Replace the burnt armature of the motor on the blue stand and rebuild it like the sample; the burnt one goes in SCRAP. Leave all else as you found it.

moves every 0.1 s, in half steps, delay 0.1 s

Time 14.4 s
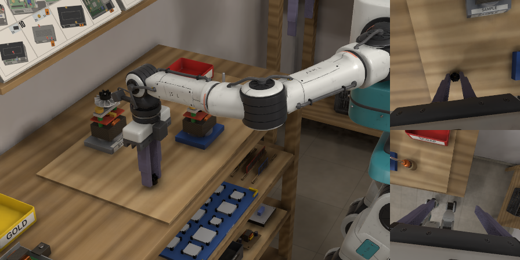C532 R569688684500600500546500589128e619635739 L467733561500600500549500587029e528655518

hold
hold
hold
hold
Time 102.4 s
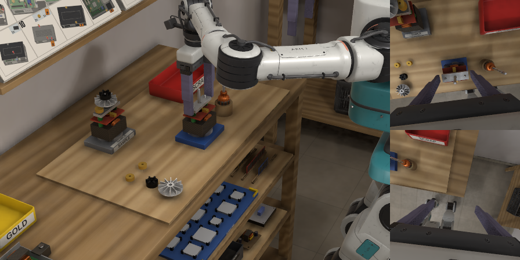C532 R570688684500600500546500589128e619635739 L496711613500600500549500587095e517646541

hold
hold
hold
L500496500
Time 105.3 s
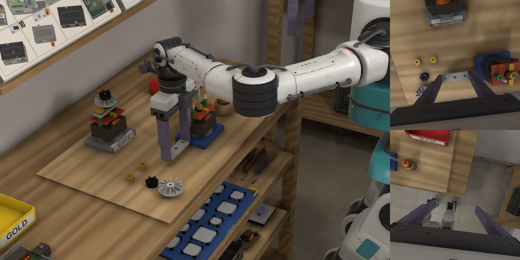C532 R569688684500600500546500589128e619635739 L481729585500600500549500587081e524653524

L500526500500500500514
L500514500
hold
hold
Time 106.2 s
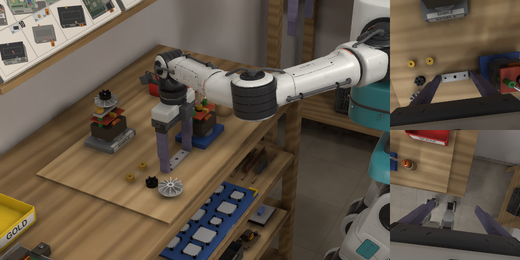C532 R569688684500600500546500589128e619635739 L481732585500600500550500587095e524653524

L502428499500528500460
L501412502500548500500
L502402503500566500460
L505400511499578498463e496464512
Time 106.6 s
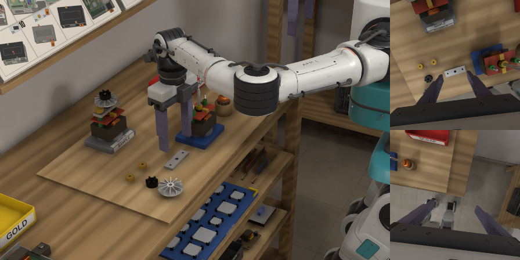C532 R570688684500600500546500589128e619635739 L481715585500600500572500569055e525648523

L510406522499584498500e491464523
L519420540500588500500e488470529
L527438556500588500500e485474539
L535458571500582500500
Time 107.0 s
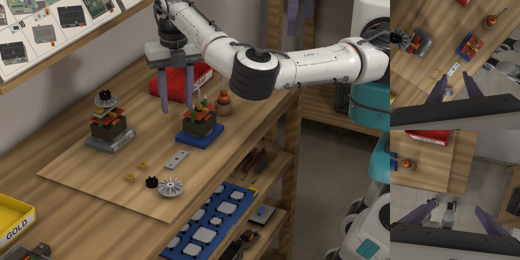C532 R570688684500600500546500589128e619635739 L485695591500600500599500511028e522641529

L537478574500576500500
L530500560500562500500
L521516539500546500500
L510526519500528500500
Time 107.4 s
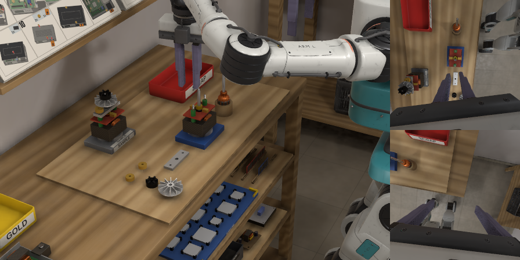C532 R570688684500600500546500589128e619635739 L492692605500600500591500460026e519640538

L503528508500514500500
L500518500
hold
L500500500
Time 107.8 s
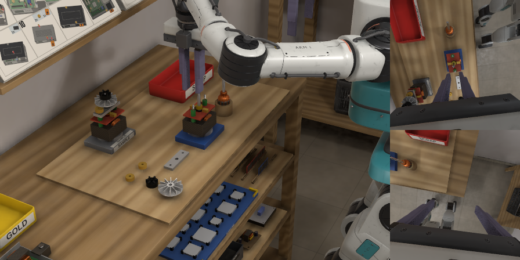C532 R569688684500600500546500589128e619635739 L492696607500600500587500450026e519642538

hold
hold
hold
L500512500
L498526501
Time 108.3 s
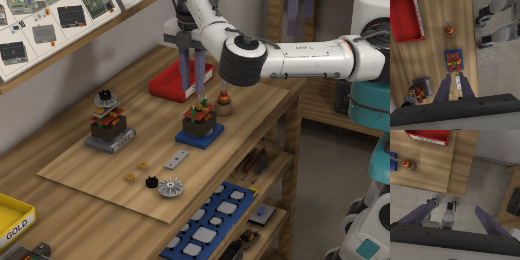C532 R570688684500600500546500589128e619635739 L492697607500600500587500451026e519642538

L498546501e499512498
L500558500e499516496
L500554500e499518496
L500542500
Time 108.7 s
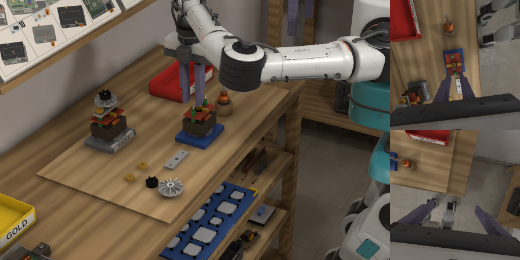C532 R569688684500600500546500589128e619635739 L492708607500600500587500451026e518646537

L500530500
L500522500
L500512500
hold
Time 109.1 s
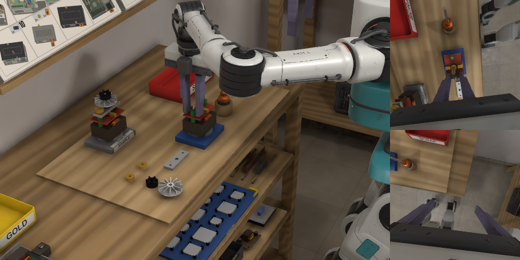C532 R569688684500600500546500589128e619635739 L492713607500600500587500451026e518648537

hold
L500500500500502500482
hold
hold
hold
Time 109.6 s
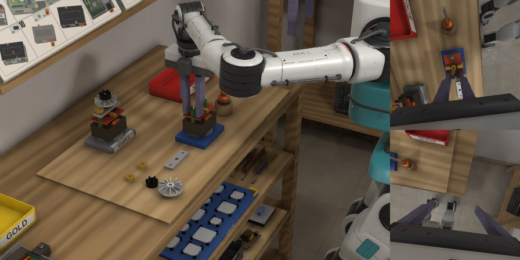C532 R570688684500600500546500589128e619635739 L492713607500600500587500450026e518648537

hold
hold
L500498500502500503500
L498496501504500507496
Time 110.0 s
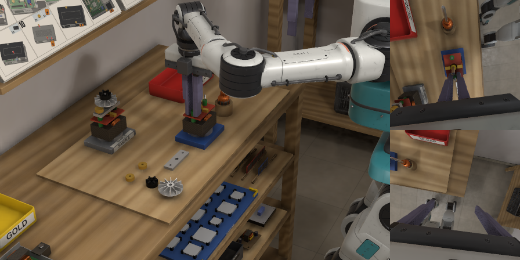C532 R570688684500600500546500589128e619635739 L492713607500600500587500450012e518648536

L498490501506498508500
L498484501
L498484501
hold
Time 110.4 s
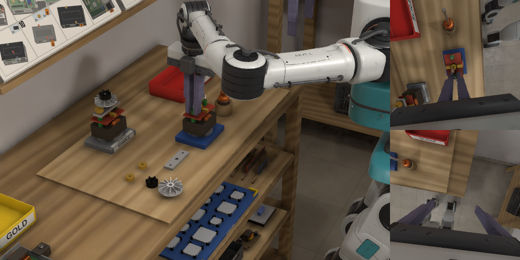C532 R570688684500600500546500589128e619635739 L492711607495600503587505451012e519647534

hold
hold
L498488501497502495500
L500474500494502492500
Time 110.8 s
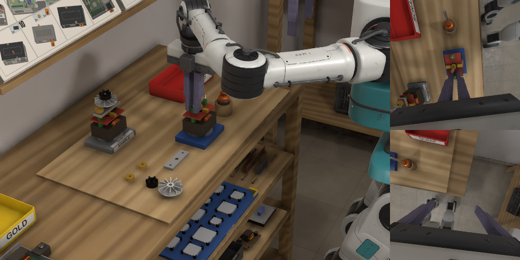C532 R570688684500600500546500589128e619635739 L492710607497600502587503450012e519647535

L500458500496500493500
L496450498
L481460486
L465478473
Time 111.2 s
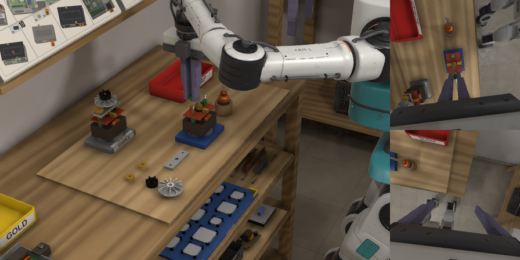C532 R570688684500600500546500589128e619635739 L490700606500600500587500450012e519643537

L446498459
L432516447e506500484
L430536445
L436550451
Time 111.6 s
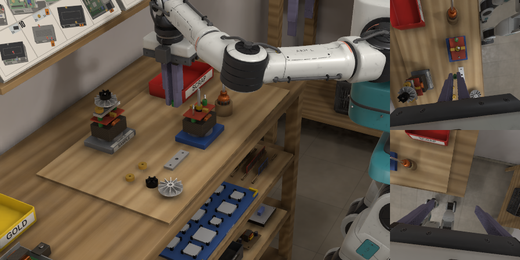C532 R570688684500600500546500589128e619635739 L477703595501600500587499450012e519644535

L450570461
L462582472
L477588484
L488584493
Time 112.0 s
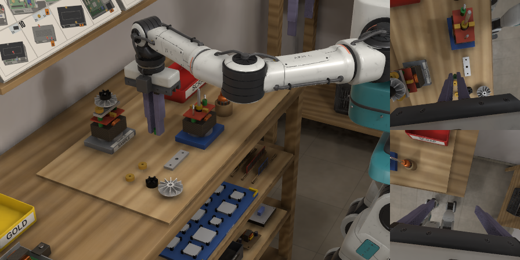C532 R569688684500600500546500589128e619635739 L468720589501600500587499450012e519651534

L496564498
L499544498
L500532500
L501522502501500502514e498500501
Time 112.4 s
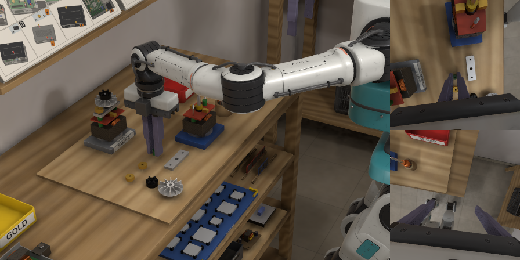C532 R570688684500600500546500589128e619635739 L468732588500600500587500450012e519656534

L501512502
L500502500
hold
hold
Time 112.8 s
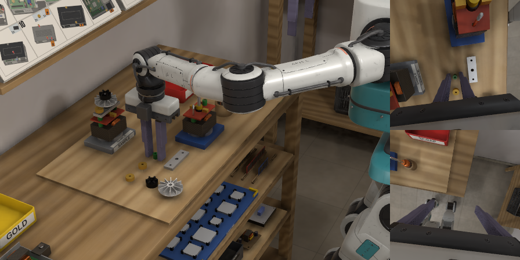C532 R569688684500600500546500589128e619635739 L468733588500600500587500450026e519656534

hold
L500486500
L500470500
L501444502
L504424502
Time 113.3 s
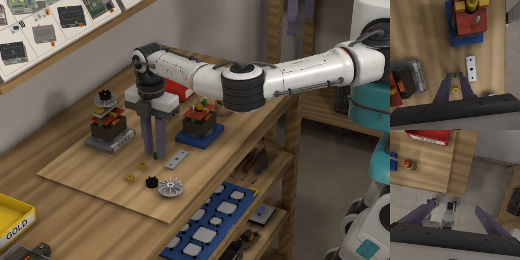C532 R569688684500600500546500589128e619635739 L468729588500600500587500450026e519653534

L507408507
L514404515
L525408527
L536414536e497462517
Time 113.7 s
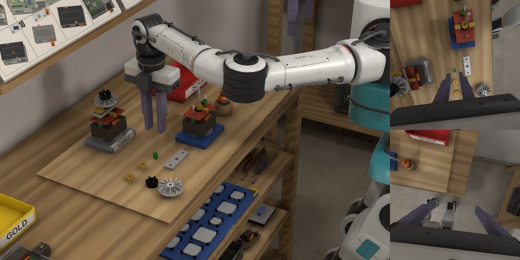C532 R570688684500600500546500589128e619635739 L470708591499600500587501450026e519647534

L547426546e496466519
L555442555e495470525
L563460564
L568474567
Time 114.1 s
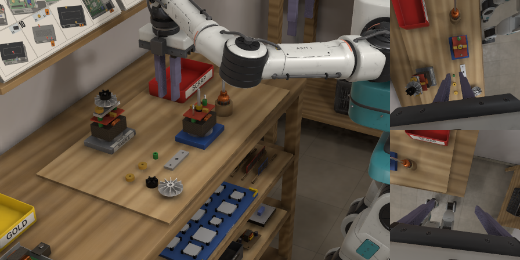C532 R570688684500600500546500589128e619635739 L481693602499600500587501450026e519640539

L570486569
L566494567
L554508553501500497500e493496533
L537520538e496502519
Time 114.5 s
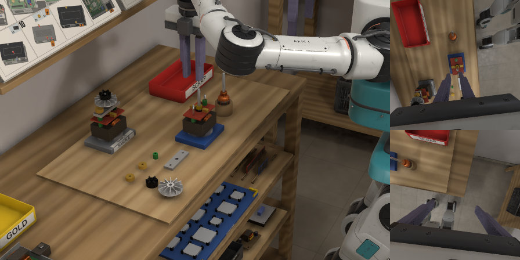C532 R570688684500600500546500589128e619635739 L496691617499600500587500450026e517638547

L518526520e497508509
L506526506e498508501
L500516500
hold
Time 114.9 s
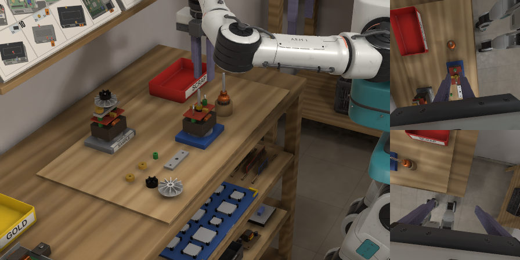C532 R569688684500600500546500589128e619635739 L500696620500600500587500450026e516640548

L500500500
hold
hold
L500512500
L499526498
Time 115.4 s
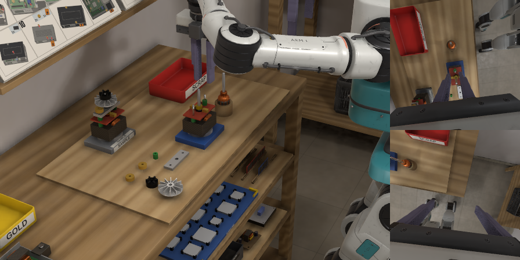C532 R570688684500600500546500589128e619635739 L500697620500600500587500450026e516640548

L499546498
L502560499
L500554500
L500540500
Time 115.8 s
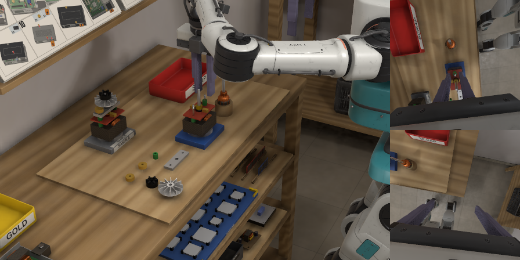C532 R569688684500600500546500589128e619635739 L500708620500600500587500450026e516645547

L500530500
L500522500
L500512500
hold
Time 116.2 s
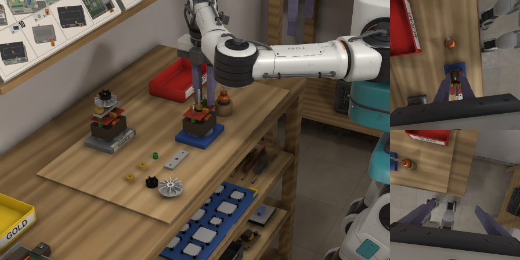C532 R569688684500600500546500589128e619635739 L500713620500600500587500450026e516648547

hold
L500500500500500500482
hold
hold
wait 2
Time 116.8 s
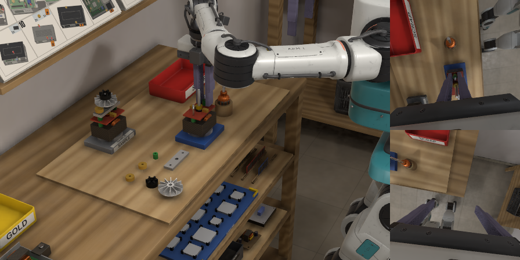C532 R570688684500600500546500589128e619635739 L500713620500600500587500450012e516648547

hold
L500500500501500502500
L500498500503500505500
L498494501506500508500
L498488501
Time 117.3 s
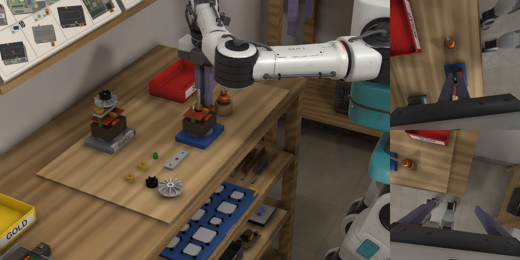C532 R569688684500600500546500589128e619635739 L500713620498600502587503450012e516648545

L498484501
L498488501
hold
L498498501499500503500
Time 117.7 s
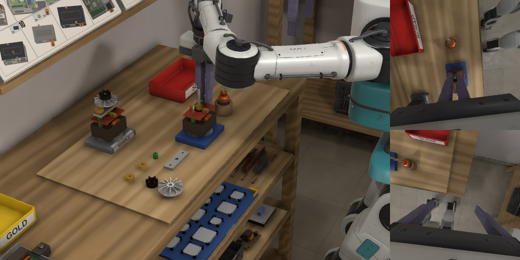C532 R570688684500600500546500589128e619635739 L500711620496600503587504450012e516647545

hold
hold
L500488500498500494500
L500472500496500491500e499484513
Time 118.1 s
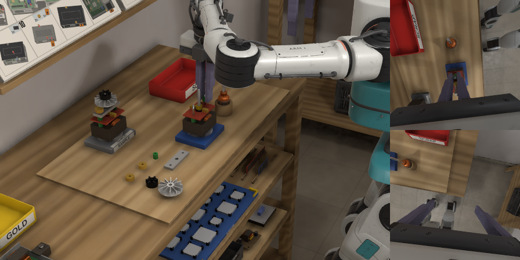C532 R570688684500600500546500589128e619635739 L500710620496600502587504450012e516646545

L500458500e500474512
L500448500
L500442500
L499444498
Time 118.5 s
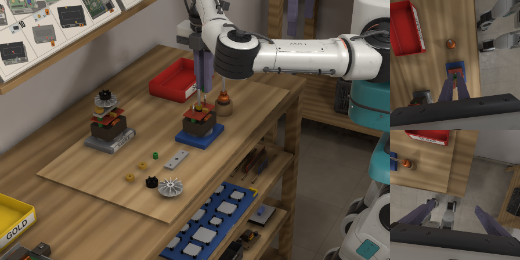C532 R570688684500600500546500589128e619635739 L500700620500600501587501450012e516641547

L488456489
L472470475
L451490458
L435508445
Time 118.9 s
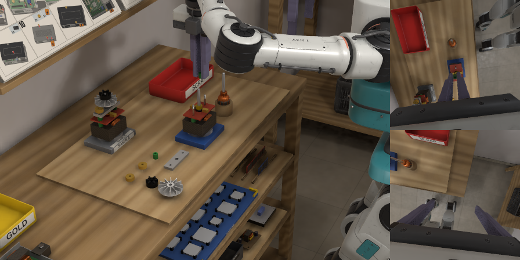C532 R570688684500600500546500589128e619635739 L495691616500600501587501450012e517639545

L430526441e504510473
L431540442e503512476
L440556449498500501500
L451572458
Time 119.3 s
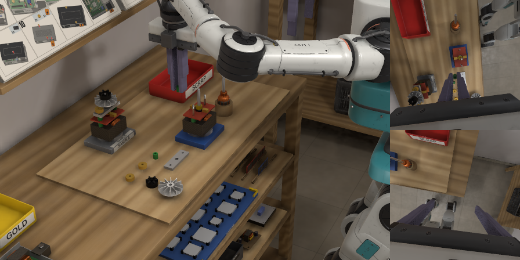C532 R570688684500600500546500589128e619635739 L480698604500600500587500450012e518643539

L464586471
L477592479
L488592489
L495586496e499528498
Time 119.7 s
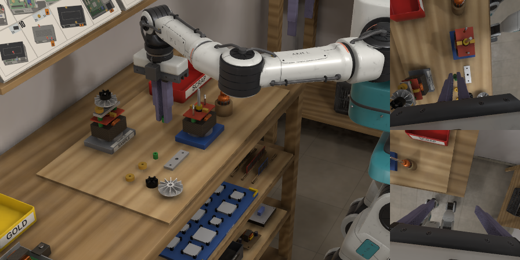C532 R570688684500600500546500589128e619635739 L473717598500600500587499450012e518651537

L497568499
L500546500
L501532502
L501524502500500500514
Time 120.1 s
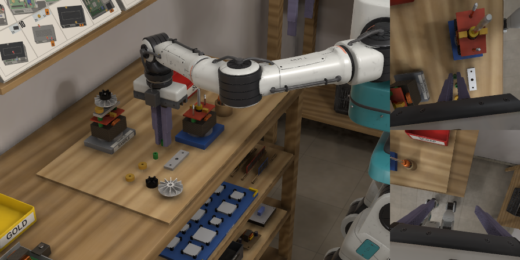C532 R570688684500600500546500589128e619635739 L473731597500600500587500450012e518655538

L500512500
hold
hold
hold
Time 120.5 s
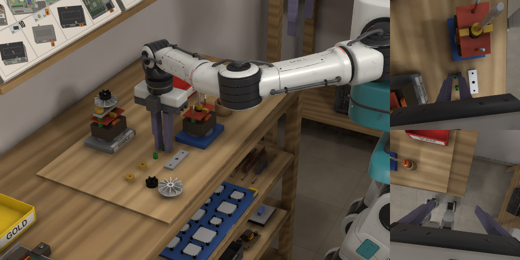C532 R570688684500600500546500589128e619635739 L473733597500600500587500450026e518656538

hold
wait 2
L500486500
L500468500500496500500
L500444500500484500500
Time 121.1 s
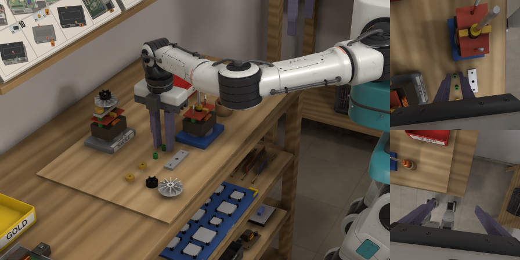C532 R569688684500600500546500589128e619635739 L473730597500600500587500451026e518655538

L501424502500470500500
L501410502500452500500e502460499
L505400504500434500500
L517400511500422500500
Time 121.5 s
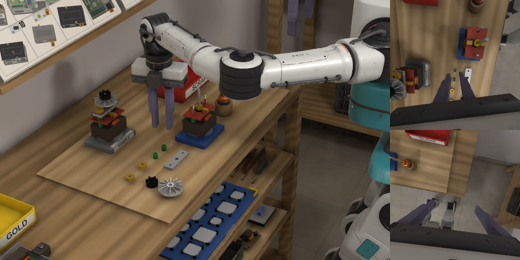C532 R570688684500600500546500589128e619635739 L473711598500600500599500485026e518647537

L530408521500414500500
L545424532499410498500e502464511
L558440541499412498500e499468517
L568462549499418498500e499476517
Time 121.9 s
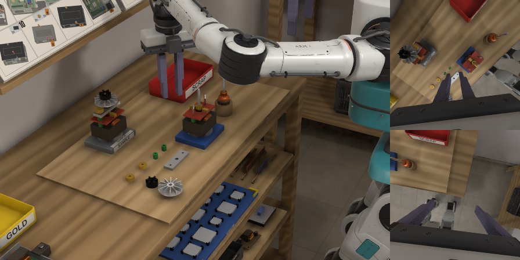C532 R569688684500600500546500589128e619635739 L483693604499600500587501549026e518640539

L572482551502424499500e498484518
L557500539502438499500e497494514
L538514525501454497500e498498508
L519526514501472497500e498506504
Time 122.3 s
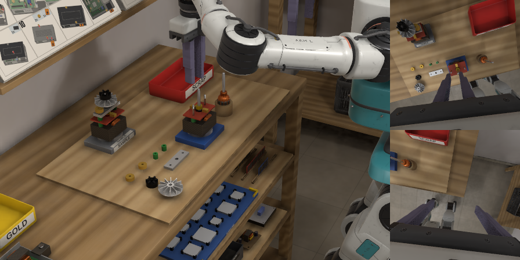C532 R570688684500600500546500589128e619635739 L495692613500600500555500584026e518637542

L506528506502486499500
L500518500
hold
hold
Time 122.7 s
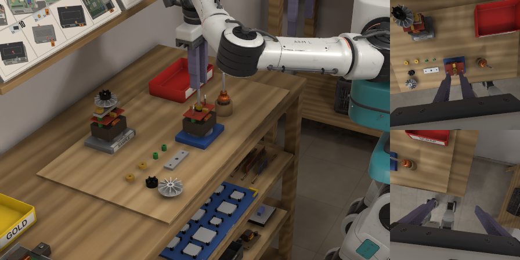C532 R570688684500600500546500589128e619635739 L496696614500600500550500587026e518639542

hold
hold
L499512498
L499526498
L500544500
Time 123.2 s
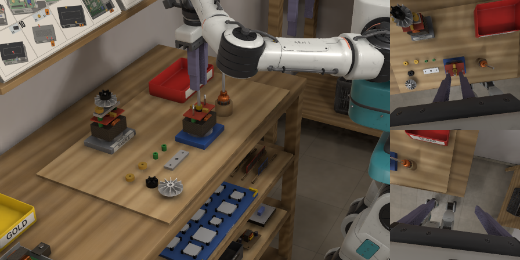C532 R570688684500600500546500589128e619635739 L496699613500600500550500587026e518640542

L500556500
L500552500
L500540500
L500530500498500501500
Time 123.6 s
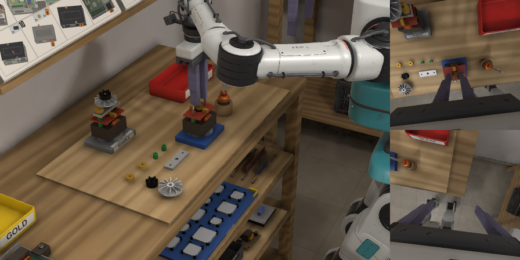C532 R569688684500600500546500589128e619635739 L496710614500600500550500587026e517645541

L500522500
L500512500
hold
hold
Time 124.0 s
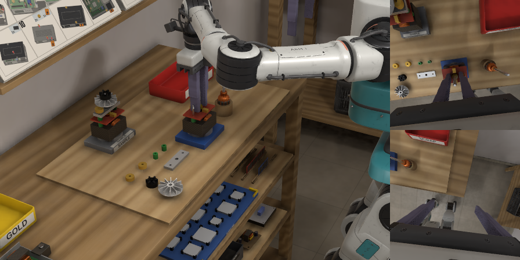C532 R570688684500600500546500589128e619635739 L496713614500600500550500587026e517646542

L500498500500500500483
hold
hold
hold
hold
